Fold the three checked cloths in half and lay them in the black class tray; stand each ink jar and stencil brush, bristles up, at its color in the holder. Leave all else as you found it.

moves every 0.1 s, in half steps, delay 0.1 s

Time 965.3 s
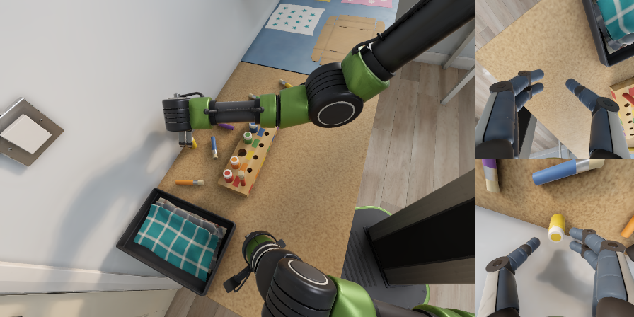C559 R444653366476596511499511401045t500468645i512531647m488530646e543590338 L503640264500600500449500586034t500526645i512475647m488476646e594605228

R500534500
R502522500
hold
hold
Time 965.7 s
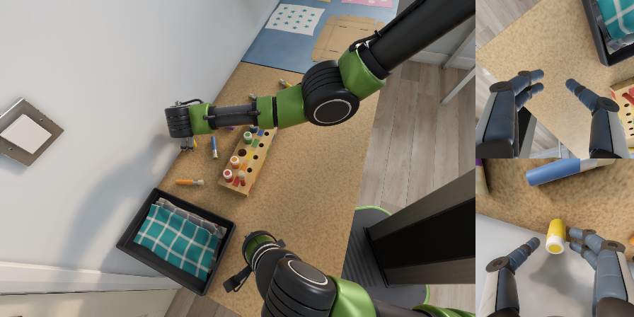C559 R443659366476596511499511401045t500468645i512531647m488530646e541589338 L503640264500600500449500586034t500526645i512475647m488476646e594605228

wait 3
Rt500505500i500495500m500496500
hold
Ri500495500m500496500
Rt500505500i500495500m500496500
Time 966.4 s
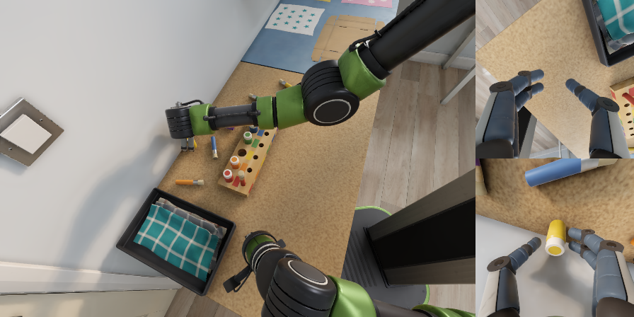C559 R443659366476596511499511401038t500472645i512527647m488528646e541589338 L503640264500600500449500586034t500526645i512475647m488476646e594605228

Rt500504500i500495500m500496500
Rt500504500i500495500m500496500
Rt500504500i500495500m500496500
Rt500504500i500495500m500496500
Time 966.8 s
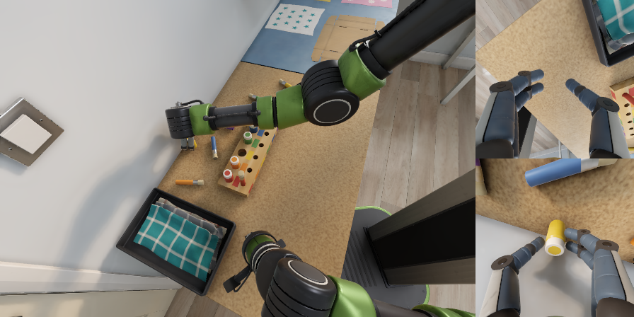C559 R443659366476596511499511401029t500477645i512522647m488523646e541589338 L503640264500600500449500586034t500526645i512475647m488476646e594605228

Rt500504500i500495500m500496500
Rt500499500i500501500m500496500
Ri500501500m500496501
Rm500496501
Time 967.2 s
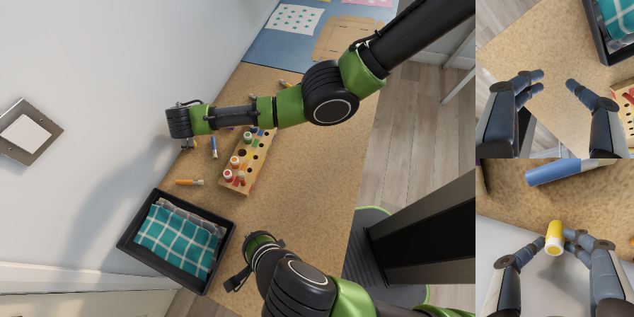C559 R443659366476596511499511401025t500478646i512521647m488520646e541589338 L503640264500600500449500586034t500526645i512475647m488476646e594605228

Rm500496500
Rm500494500
Rt500502499i500497499m500498499
Rt500506498i500495498m500496498
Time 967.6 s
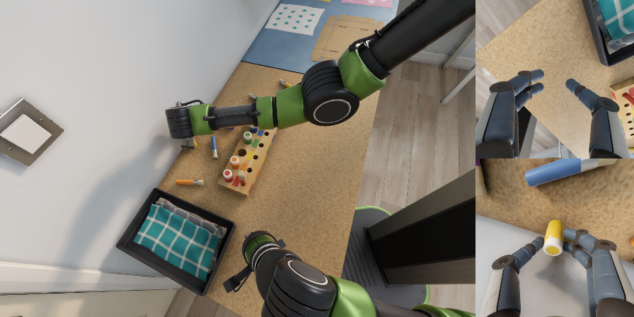C559 R443659366476596511499511401025t500476645i512521647m488516647e541589338 L503640264500600500449500586034t500526645i512475647m488476646e594605228

Rt500507498i500494498
Ri500496499
Rt500507498i500495499m500495498
Rt500508498i500494499m500493498
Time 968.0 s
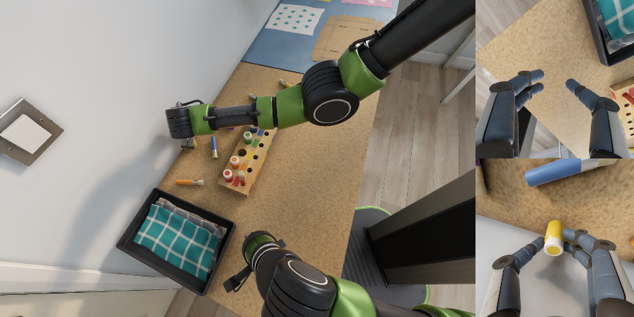C559 R443659366476596511499511401023t500478645i512519646m488516646e541589338 L503640264500600500449500586034t500526645i512475647m488476646e594605228

Ri500493498
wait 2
R502494500
R502488500
R504480497
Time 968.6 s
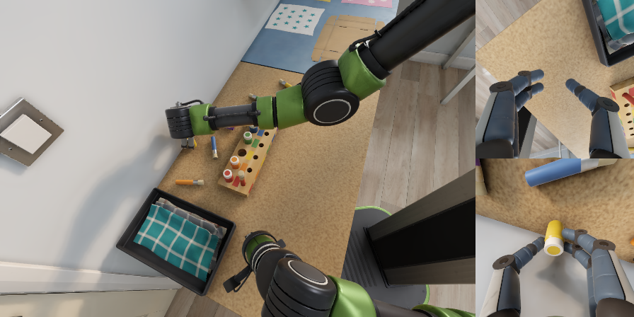C559 R443659366476596511499511401022t500478645i512519646m488516647e541589338 L503640264500600500449500586034t500526645i512475647m488476646e594605228

R506476497
R509472495
R513468494
R527464490500494500500
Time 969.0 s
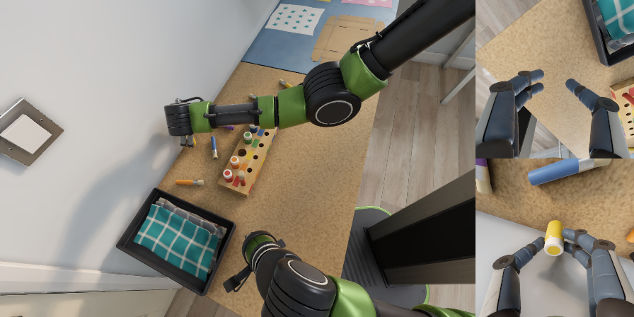C559 R444655366476596511499511401022t500478645i512519646m488516647e543590338 L503640264500600500449500586034t500526645i512475647m488476646e594605228

R545462486500488500500
R570462478500478500500
R587464474500472500500
R599470470502466500500t500508498
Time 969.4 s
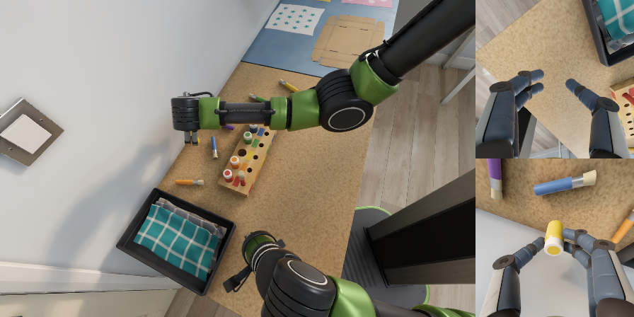C559 R452649363475596509508511401022t500478645i512519646m488516647e557598337 L503640264500600500449500586034t500526645i512475647m488476646e594605228

R603478470500466500500t500510497i500492497m500492497
R605488470500464498500t500511497i500491497m500491497
R603494470497462496500t500511496m500490496
R603500470497462496500i500490497
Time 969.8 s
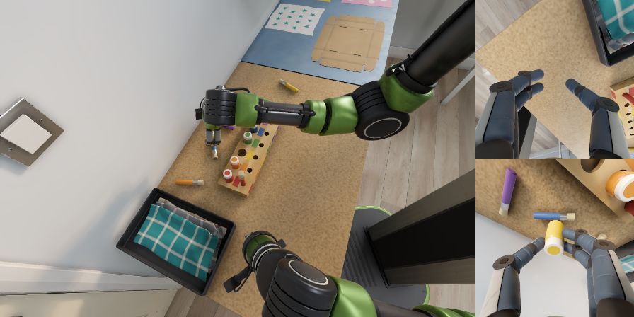C559 R470646358474597504528511405021t500479645i512519646m488516647e577604336 L503640264500600500449500586034t500526645i512475647m488476646e594605229

R597502471497464496500
R583506475497472496500t500507498i500493498m500493498
R564506479497480496500
R543512486
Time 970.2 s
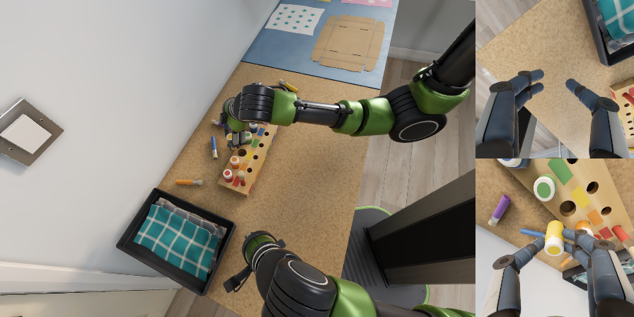C559 R485646353476597498547509412022t500479645i512519646m488516646e594606335 L503640264500600500449500586034t500526645i512475647m488476646e594605229

R527518490
R515520494
R509520495
R506516497
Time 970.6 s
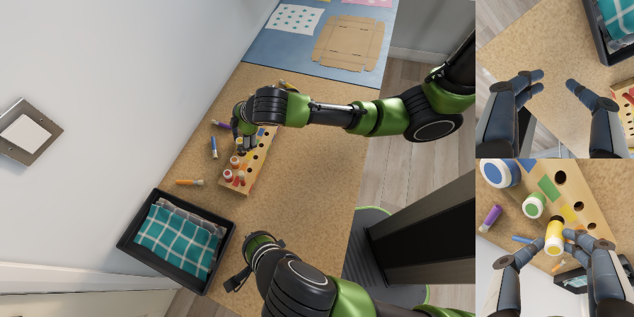C559 R490649351477597496549508413022t500479645i512519646m488516647e597606335 L503640264500600500449500586034t500526645i512475647m488476646e594605229

R504512497
R502506500
R502502500
hold
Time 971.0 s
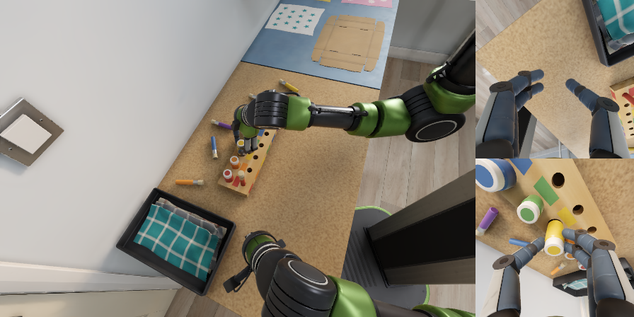C559 R490652351477597496549508413022t500479645i512519646m488516647e598606335 L503640264500600500449500586034t500526645i512475647m488476646e594605229

hold
R502500500
R500500500
R500502500
R500502500
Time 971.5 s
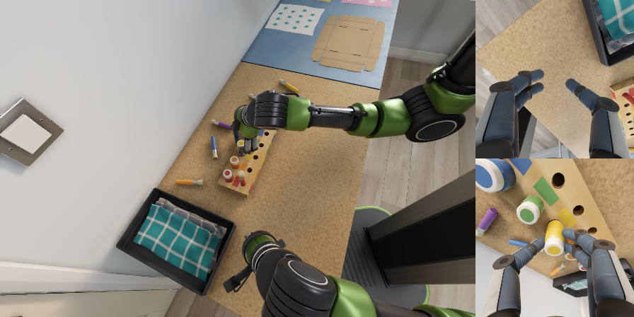C559 R490652351477597496549508413022t500479645i512519646m488516647e598606335 L503640264500600500449500586034t500526645i512475647m488476646e594605229

R500504500
R502504500
R502504500
R502504500
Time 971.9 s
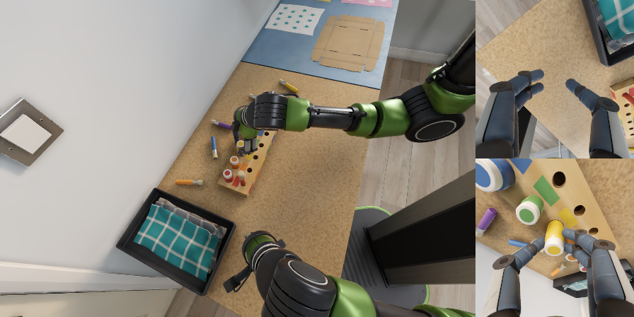C559 R490653351477597496549508413022t500479645i512519646m488516647e598606335 L503640264500600500449500586034t500526645i512475647m488476646e594605229

hold
hold
hold
R502502498
R502504498
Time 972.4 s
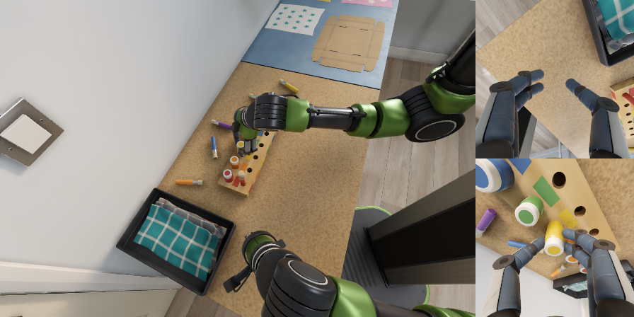C559 R490654351477597496549508413022t500479645i512519646m488516647e598606335 L503640264500600500449500586034t500526645i512475647m488476646e594605229

R502508500
R502510500
R502512500
R502512500
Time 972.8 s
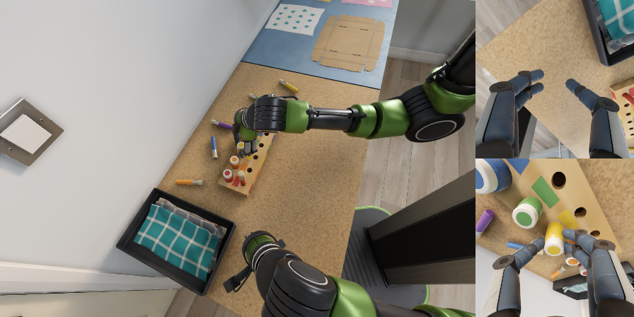C559 R490656351477597496549508413022t500479645i512519646m488516647e598606335 L503640264500600500449500586034t500526645i512475647m488476646e594605229

R502510500
hold
R502502500
hold
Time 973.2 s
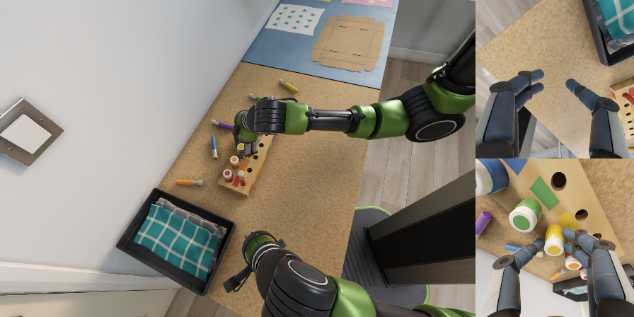C559 R490657351477597496549508413022t500479645i512519646m488516647e598606335 L503640264500600500449500586034t500526645i512475647m488476646e594605229

R502500500
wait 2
Rt500503499i500496499m500496499
Rt500499500i500499500m500499500
Rt500499500i500502500m500502500
Rt500498500i500503500m500503500
Rt500497500i500504500m500504500
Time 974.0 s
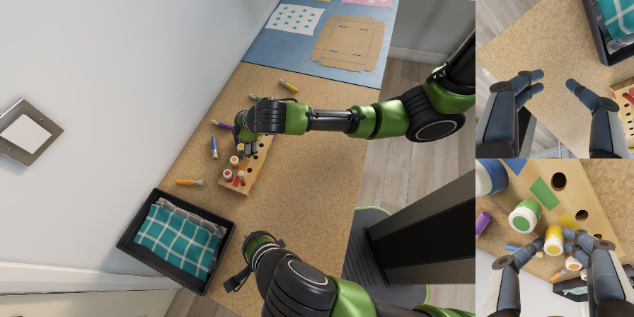C559 R490657351477597496549508413025t500477645i512520647m488517647e598606335 L503640264500600500449500586034t500526645i512475647m488476646e594605229

Rt500494500i500506500m500510500
hold
Rt500498501
hold
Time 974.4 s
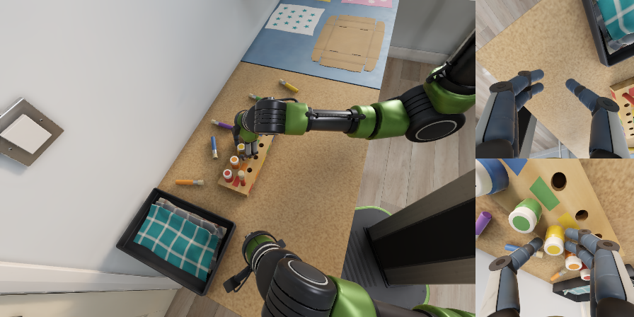C559 R490657351477597496549508413037t500472645i512526647m488525647e598606335 L503640264500600500449500586034t500526645i512475647m488476646e594605229

hold
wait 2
R502496498
R502490498
R502478498
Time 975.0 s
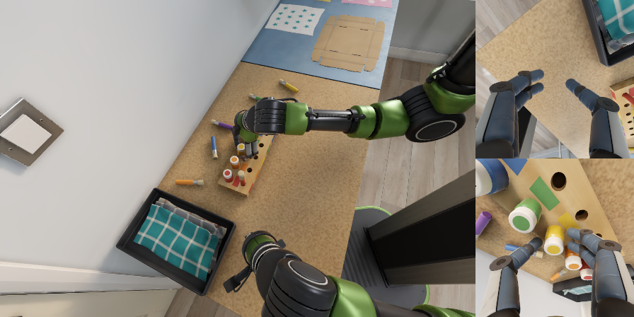C559 R490657351477597496549508413038t500472646i512527647m488527647e598606335 L503640264500600500449500586034t500526645i512475647m488476646e594605229

R502468500
R502462500
R502460500
R495462497500502498500
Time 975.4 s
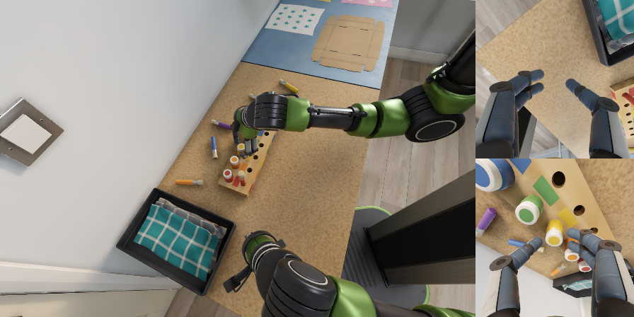C559 R490651351477597496549508413038t500472646i512527647m488527647e597606335 L503640264500600500449500586034t500526645i512475647m488476646e594605229

R483464492500506498500
R459470483499516494500
R435474470499526490500
R414476459498536486500
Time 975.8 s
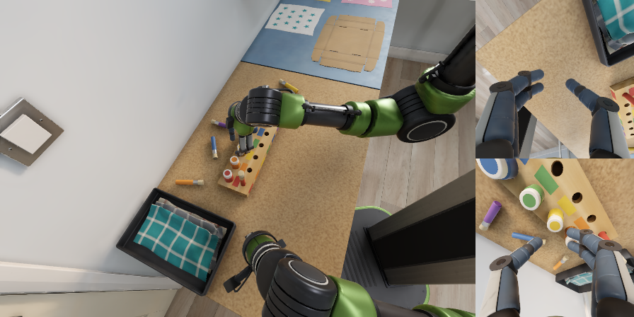C559 R484646349480598497542506410038t500472646i512527647m488527647e588606335 L503640264500600500449500586034t500526645i512475647m488476646e594605229

R405480452498540484500
R405484452498538486500
R415490455498534486500
R423494456498532488500
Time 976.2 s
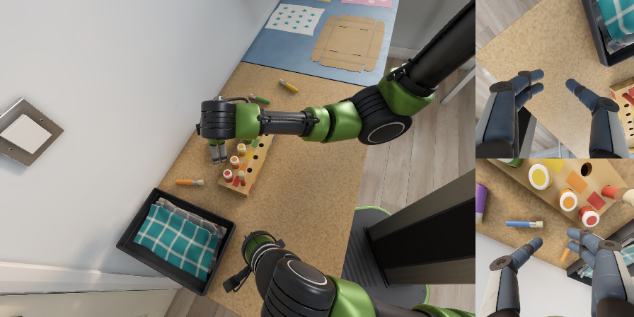C559 R468644341488599500521502402038t500472646i512527647m488527647e564600332 L503640264500600500449500586034t500526645i512475647m488476646e594605229

R430498457499530490500
R432500459499528490500
R434506458499526490500
R438508460499522490500
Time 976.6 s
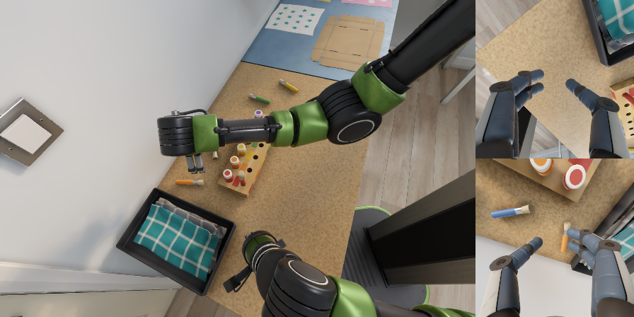C559 R457644335494600501506501400038t500472646i512527647m488527647e549594329 L503640264500600500449500586034t500526645i512475647m488476646e594605229

R449510465499520492500
R460508471499516494500
R473506479499512496500
R484502486
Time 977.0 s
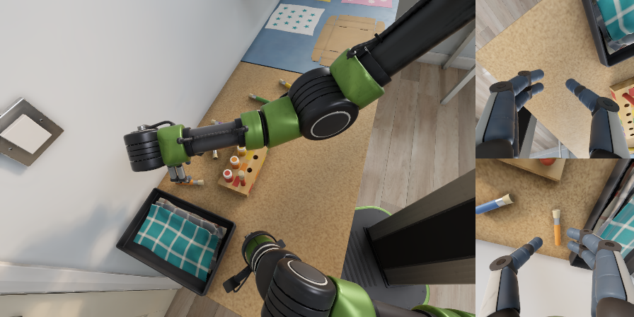C559 R448646329499600501495501400038t500472646i512527647m488527647e534582325 L503640264500600500449500586034t500526645i512475647m488476646e594605229

hold
hold
R502500500
hold
hold
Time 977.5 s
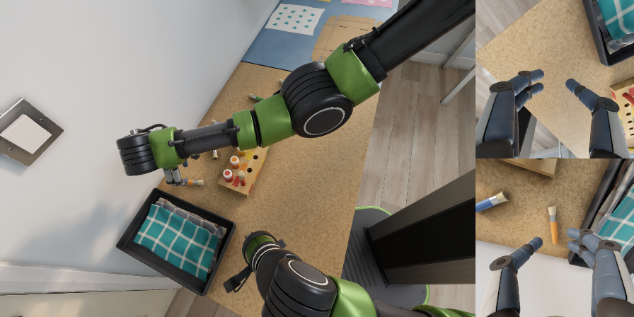C559 R446647327500600500493500400038t500472646i512527647m488527647e530578324 L503640264500600500449500586034t500526645i512475647m488476646e594605228

L502500500
R502508500e496506501 L502510500e496510501
R502524500e496524501 L502526500e496526501
R502542500e496540501 L502544500e496542501
R502552500e496548501 L502552500e496550501
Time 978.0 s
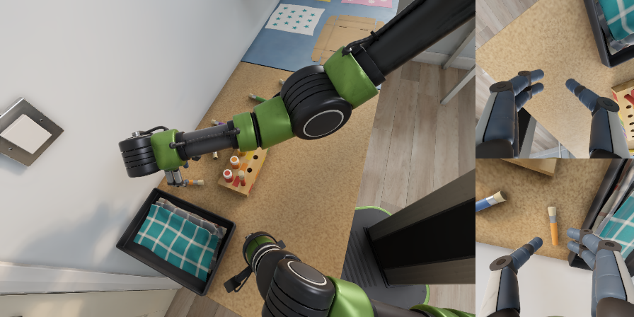C559 R446650327500600500493500400038t500472646i512527647m488527647e530582324 L503644264500600500449500586034t500526645i512475647m488476646e594609228

R502554502e496550501 L502554500e496552501
R502544502e498548500 L502544500e496550501
R504526499e498532500 L502528500e496534501
R504510499 L502510500
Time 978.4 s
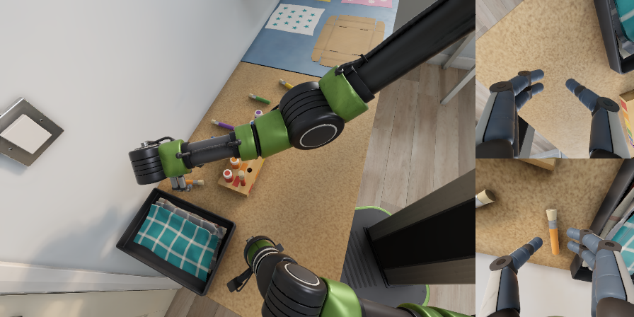C559 R446659328500600500493500400038t500472646i512527647m488527647e530590324 L503652264500600500449500586034t500526645i512475647m488476646e594617228

hold
hold
hold
hold
R500508502
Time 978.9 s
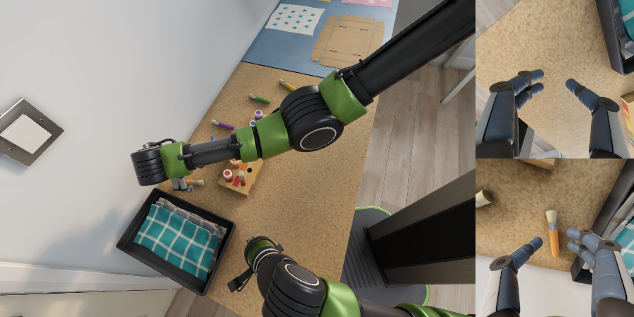C559 R446659327500600500493500400038t500472646i512527647m488527647e530591324 L503652264500600500449500586034t500526645i512475647m488476646e594618228

R498516502
R497524505
R497526505
R498524502
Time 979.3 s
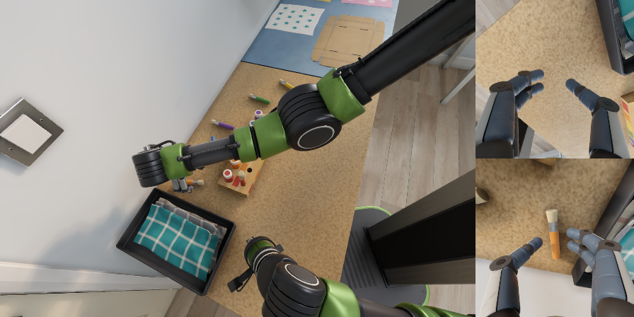C559 R446663328500600500493500400038t500472646i512527647m488527647e528589324 L503652264500600500449500586034t500526645i512475647m488476646e594618228

R500520502498502500500
R502514500
R502508502
R502504500
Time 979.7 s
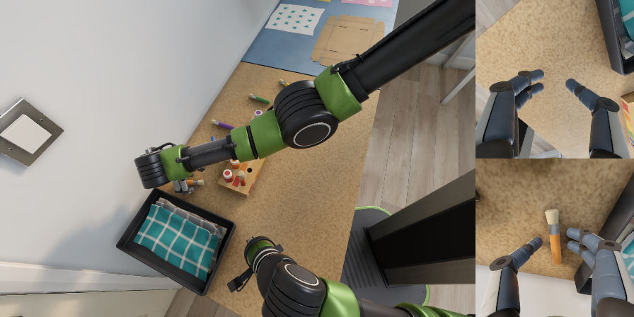C559 R445666328500600500492500400038t500472646i512527647m488527647e527587324 L503652264500600500449500586034t500526645i512475647m488476646e594618228

hold
hold
hold
Rt500506500i500495500m500494500
hold
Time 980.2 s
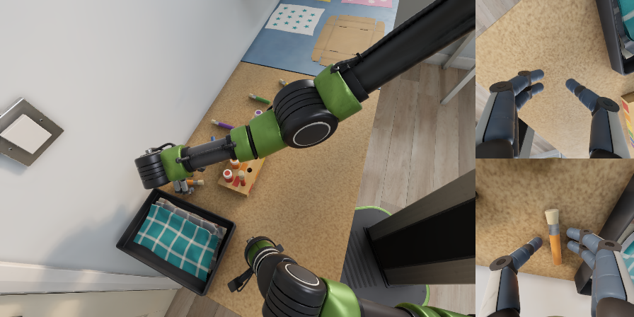C559 R445666328500600500492500400037t500472646i512527647m488527647e526587324 L503652264500600500449500586034t500526645i512475647m488476646e594618229

Ri500495500
Rt500506500i500495500m500494500
Rt500506500i500495500m500494500
Rt500507499i500495500m500494500
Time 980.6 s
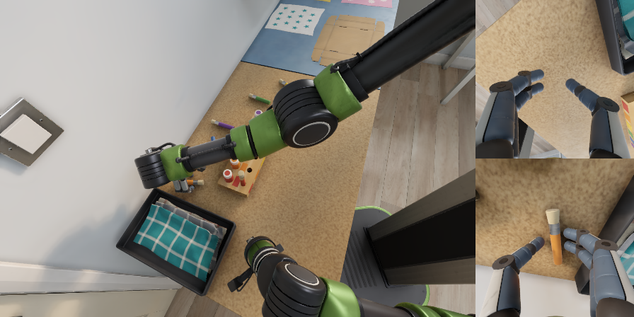C559 R445666329500600500492500400027t500476646i512521647m488520647e526587324 L503652264500600500449500586034t500526645i512475647m488476646e594618229

Rt500507499i500495500m500494500
Rt500507499i500495500m500494500
Rt500506500i500495500m500494500
Rt500506500i500495500m500494500
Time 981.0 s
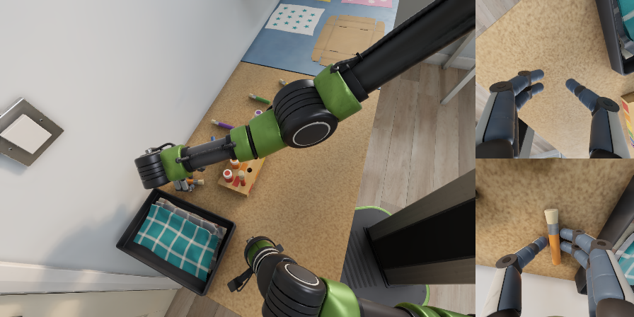C559 R445666328500600500492500400015t500482646i512515647m488514647e526587324 L503652264500600500449500586034t500526645i512475647m488476646e594618229

Rt500501500i500495500m500499500
Rt500505498i500498499m500496498
Rt500510495i500494497m500493496
Rt500514494i500491496m500489496
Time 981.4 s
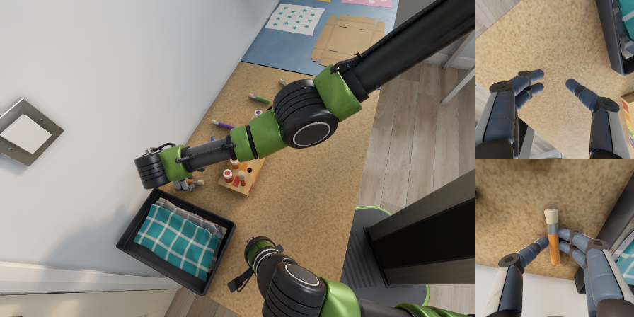C559 R445666328500600500492500400013t500483646i512513647m488513647e526587324 L503652264500600500449499586034t500526645i512475647m488476646e594618229

Rt500514494i500491496m500490496
hold
Ri500491496m500490496
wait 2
R504494499e496490499 L502494500
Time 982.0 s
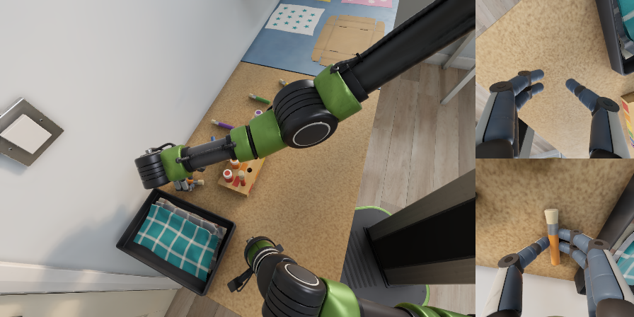C559 R445666328500600500492500400011t500485645i512513646m488512647e526587324 L503652264500600500449500586034t500526645i512475647m488476646e594618228

R504482499e496476499 L502482500e496482501
R502462500e496460499 L502464500e496464501
R502446500e498450498 L502448500e494452501
R502440500e498446498 L502442500e494448501
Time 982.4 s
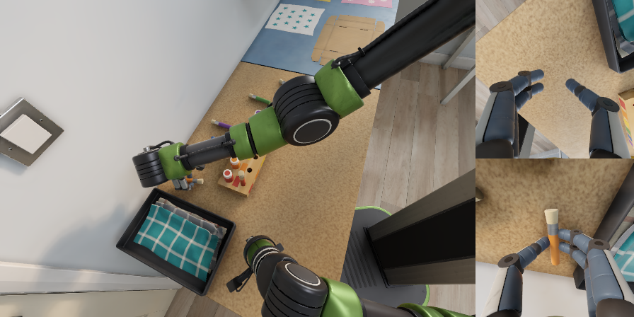C559 R445661328500600500492500400011t500485645i512513646m488512647e527583324 L503647264500600500449500586034t500526645i512475647m488476646e594613229

R504446501e496446499 L502446500e496448501
R502460500e494446499 L502460500e498454500
R502478500
hold
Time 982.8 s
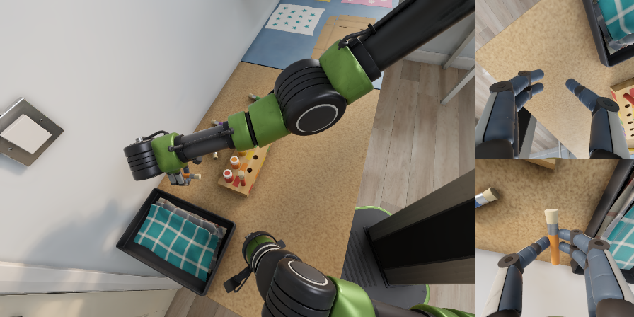C559 R445654328500600500492500400011t500485645i512513646m488512647e527576324 L503640264500600500449500586034t500526645i512475647m488476646e594607229

hold
hold
R504496501496504501500 L502498500
R504496501492510503500
R505494503484518504500
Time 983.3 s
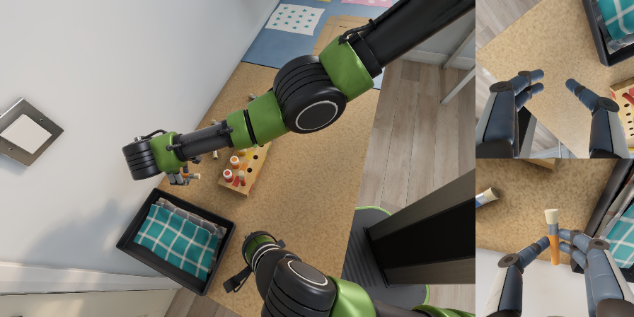C559 R445654328500600499491499400011t500485645i512513646m488512647e527575325 L503640264500600500449500586034t500526645i512475647m488476646e594605229

R504494501478524505500
R505494503473528506500
R506494501470532504500
R506494501468534504500
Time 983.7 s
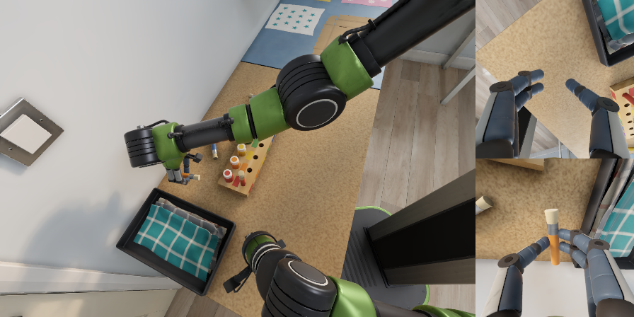C559 R445654328496599486477485404011t500485645i512513646m488512647e528577329 L503640264500600500449500586034t500526645i512475647m488476646e594605228

R506490499466534505500
R506490501465534507500
R508490501464532505500
R510488501464532505500
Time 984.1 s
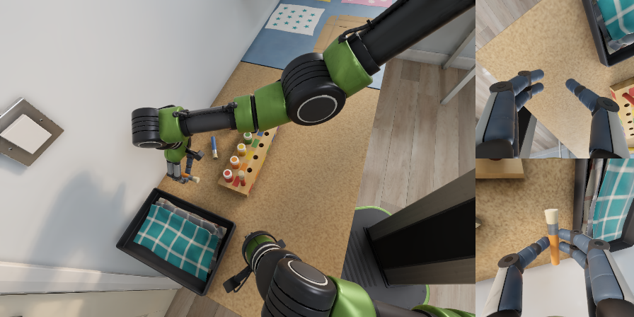C559 R446652328488594468459466415011t500485645i512513646m488512647e532581334 L503640264500600500449500586034t500526645i512475647m488476646e594605228

R512488498464532503500
R512486498464532503500
R512484500464532503500
R512482500464532503500
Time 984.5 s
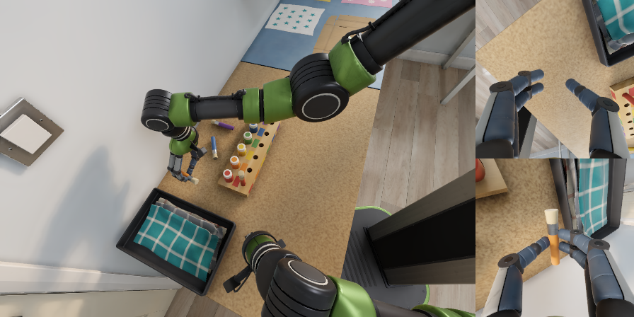C559 R447650327479585452445449434011t500485645i512513646m488512647e536585339 L503640264500600500449500586034t500526645i512475647m488476646e594605228

R512482502464532505500
R514482502464532505500
R514480502465532507500
R517480504464532505500
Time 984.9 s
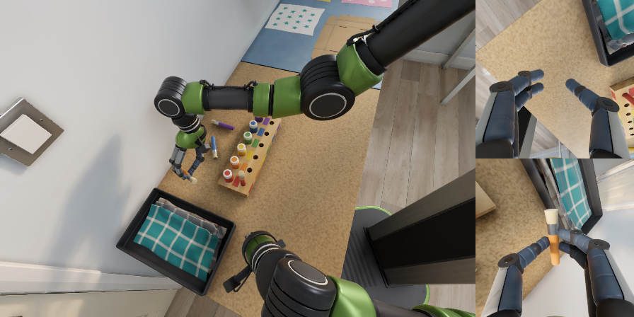C559 R448648328468575442437437455011t500485645i512513646m488512647e541588342 L503640264500600500449500586034t500526645i512475647m488476646e594605229

R521482503464532505500
R525482505464530503500
R529482504464532503500
R533482504464532501500
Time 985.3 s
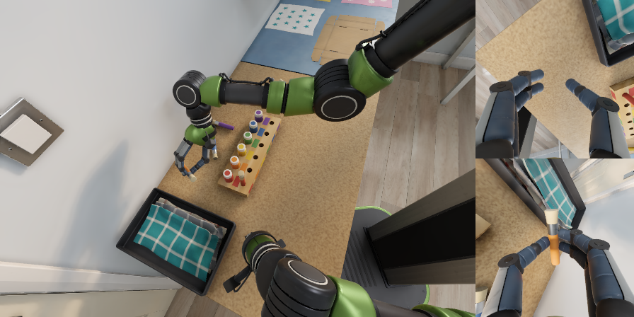C559 R452644328452559435432428485011t500485645i512513646m488512647e552595345 L503640264500600500449500586034t500526645i512475647m488476646e594605229

R539482505462532501500
R543482504462530499500
R545480502462530499500t500512496i500490496m500489496
R547480502464530499500
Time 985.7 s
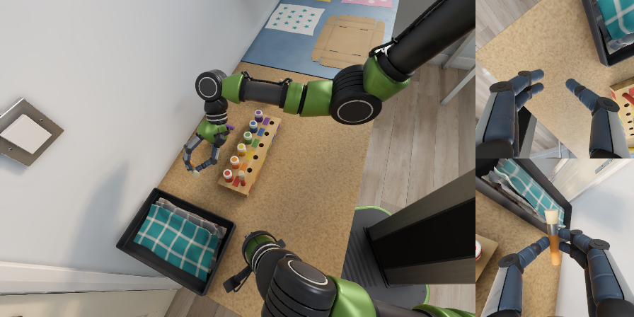C559 R458641329440544434432428514011t500485645i512513646m488512647e564600345 L503640264500600500449500586034t500526645i512475647m488476646e594605229

R549478501464530499500
R549476503464532499500
R551476503463532497500
R553478503463532497500
